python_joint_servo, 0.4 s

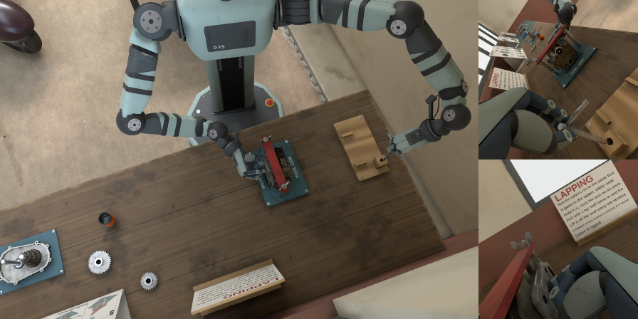R joints 57 29 66 108 -52 36 -49, 480 58 83, 30 94 -18, 95 -31 -1, 0, tips 17 37 67, 14 40 105, 5 37 62, -8 34 55. L joints 131 47 -10 62 -42 -72 -81, 487 442 181, 0 0 -100, -20 98 0, 2, tips 13 -30 104, 20 -45 106, 6 -44 105, -9 -36 47. Torso joints 770. Base. Camera 834 -45 1335, -31 2 -95, 13 99 -2
right.servo_j([1.002, 0.501, 1.146, 1.883, -0.911, 0.625, -0.847])
right.gripper.move(0.000)
right.move_thumb(0.017, 0.037, 0.067)
right.move_index(0.014, 0.040, 0.105)
right.move_middle(0.005, 0.037, 0.062)
right.move_ring(-0.008, 0.034, 0.055)
left.servo_j([2.292, 0.826, -0.182, 1.073, -0.741, -1.259, -1.414])
left.gripper.move(0.002)
left.move_thumb(0.013, -0.030, 0.104)
left.move_index(0.020, -0.045, 0.106)
left.move_middle(0.006, -0.044, 0.105)
left.move_ring(-0.009, -0.036, 0.047)
torso.move(0.770)
base.move(0.000, 0.000, 0.000)

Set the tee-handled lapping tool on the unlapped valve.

right.servo_j([0.999, 0.470, 1.150, 1.885, -0.908, 0.628, -0.858])
right.move_thumb(0.018, 0.037, 0.068)
right.move_index(0.019, 0.022, 0.096)
left.servo_j([2.284, 0.843, -0.158, 1.063, -0.736, -1.283, -1.408])
left.gripper.move(0.000)
left.move_thumb(0.014, -0.040, 0.101)
left.move_index(0.019, -0.039, 0.104)
left.move_middle(0.005, -0.039, 0.103)
left.move_ring(-0.009, -0.035, 0.047)
